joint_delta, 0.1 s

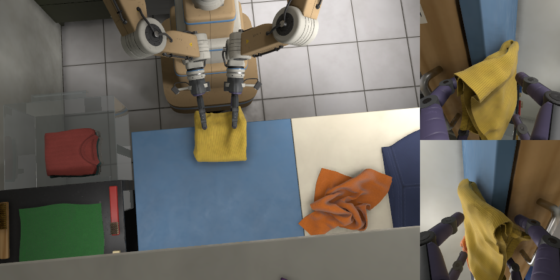R joints 66 -14 -138 77 -59 -86 14, 456 -57 823, 94 7 -32, -32 -3 -95, 75, tips 0 -47 146, 0 45 146. L joints 69 -12 -143 80 -34 -85 -6, 462 43 823, 94 -11 -32, 32 -4 95, 75, tips 0 46 146, 0 -46 147. Torso joints 533. Base. Camera 658 -57 1972, -12 1 -99, 9 100 0

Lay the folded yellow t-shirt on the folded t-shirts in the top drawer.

R500501501501499499500495t500501500i500501500 L500500502500499500499493t500499500i500501500 B500500500
